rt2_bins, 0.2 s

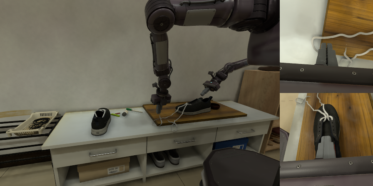R 491 -3 557, -6 76 -64, 100 7 0, 0. L 391 391 489, 29 -1 -96, 9 -99 4, 1. Base. Camera -331 704 808, 94 -25 -25, -25 -97 2

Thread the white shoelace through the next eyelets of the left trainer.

0 128 128 128 128 128 128 254 136 118 109 133 133 113 255 128 128 128
